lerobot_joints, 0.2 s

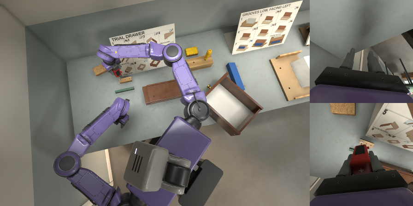R joints 94 38 81 75 63 101 15, 603 -232 1028, 1 0 -100, -18 -98 0, 46. L joints 100 6 69 100 62 110 -30, 379 13 984, 0 37 -93, -100 -7 -2, 40. Torso joints 840. Base. Camera 120 -21 2008, 16 -19 -97, -80 -60 -1
{"right_j1.pos": 93.9, "right_j2.pos": 38.4, "right_j3.pos": 80.6, "right_j4.pos": 74.7, "right_j5.pos": 63.3, "right_j6.pos": 100.7, "right_j7.pos": 15.3, "right_grip.pos": 49, "left_j1.pos": 100.1, "left_j2.pos": 6.2, "left_j3.pos": 68.9, "left_j4.pos": 100.5, "left_j5.pos": 62.0, "left_j6.pos": 109.8, "left_j7.pos": -30.2, "left_grip.pos": 42, "t1.pos": 839.9, "forward.pos": 0.0, "left.pos": 0.0, "turn_left.pos": 0.0}

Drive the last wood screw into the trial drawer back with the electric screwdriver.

{"right_j1.pos": 93.4, "right_j2.pos": 38.1, "right_j3.pos": 80.5, "right_j4.pos": 74.2, "right_j5.pos": 63.4, "right_j6.pos": 100.3, "right_j7.pos": 15.2, "right_grip.pos": 39, "left_j1.pos": 100.1, "left_j2.pos": 6.0, "left_j3.pos": 68.9, "left_j4.pos": 100.1, "left_j5.pos": 62.2, "left_j6.pos": 109.8, "left_j7.pos": -30.5, "left_grip.pos": 42, "t1.pos": 839.3, "forward.pos": -0.1, "left.pos": 0.0, "turn_left.pos": 0.0}
